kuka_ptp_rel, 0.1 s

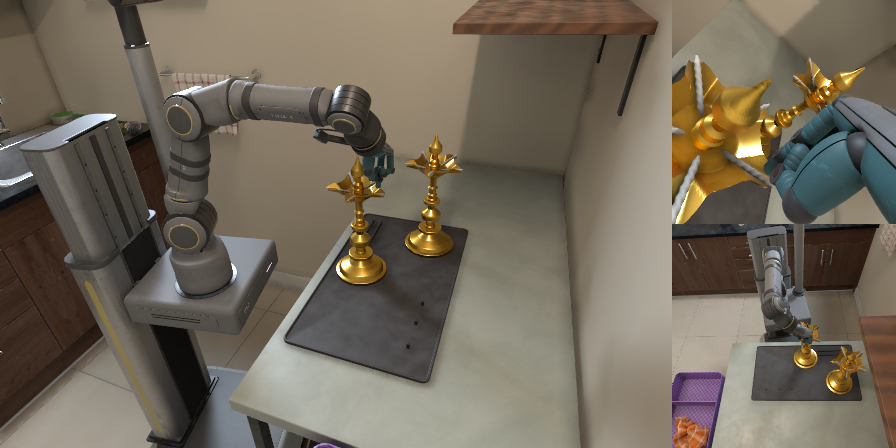R joints -13 9 -21 84 39 77 -76, 478 69 255, 0 0 -100, 45 89 0, 0, tips 18 37 68, 15 39 104, 5 37 63. Torso joints 466. Base. Camera 579 -703 660, -21 82 -54, 98 21 -6

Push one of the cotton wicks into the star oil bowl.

PTP_REL {A1 0.09, A2 -0.04, A3 -0.04, A4 -1.57, A5 -0.21, A6 1.32, A7 0.92}
SET_index({index_x -0.9, index_y 1.5, index_z 0.2})
